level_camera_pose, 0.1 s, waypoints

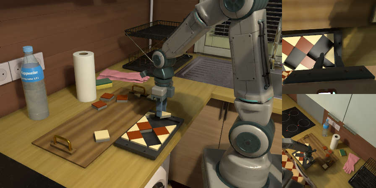R 92 502 895, 1 100 0, 47 0 88, 33. Base. Camera 559, 1 43 90, 100 -2 0
R523625474501600500547500588033 B500500500

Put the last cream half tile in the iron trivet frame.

R523626474500600500548500588000
